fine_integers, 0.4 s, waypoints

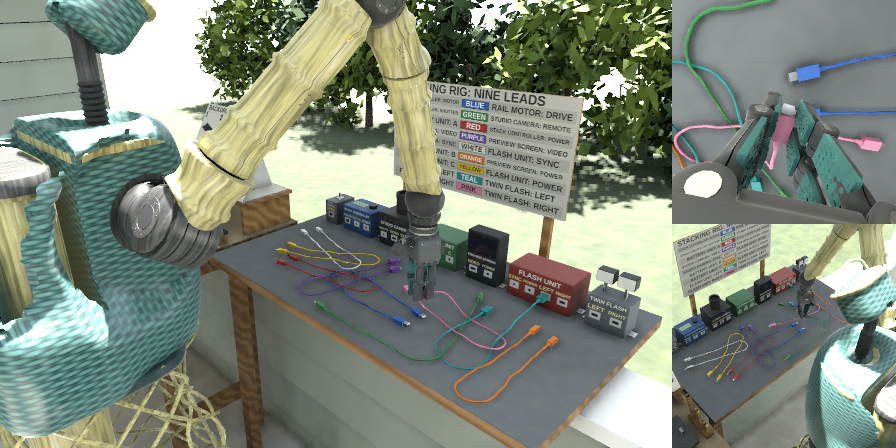R 587 -378 97, 0 -1 -100, 50 87 -1, 17. Base. Camera -338 -1051 739, 64 67 -38, 71 -70 -2
58702,-37839,9656,-8049,-30341,136,1727,0,0,0

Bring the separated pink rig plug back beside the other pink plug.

63616,-33203,9482,-16097,-27008,41,48,-1,2,1
